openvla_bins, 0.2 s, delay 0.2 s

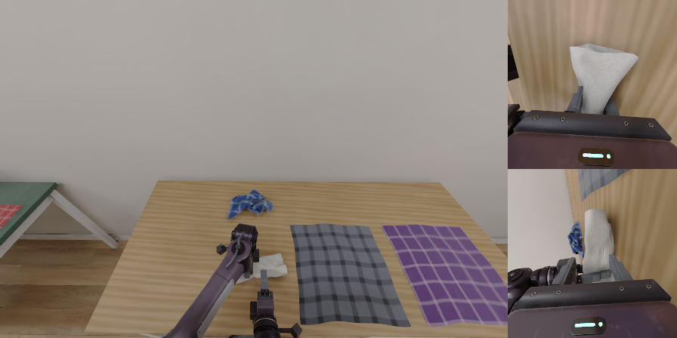R 34 390 662, 0 -39 92, 0 92 39, 62. L -26 389 731, 0 84 55, 0 -55 84, 31. Base. Head 0 45. Camera 1635, 0 -71 -71

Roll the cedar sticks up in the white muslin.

128 128 128 128 128 128 144 128 128 128 128 128 128 67 128 128 128 128 128
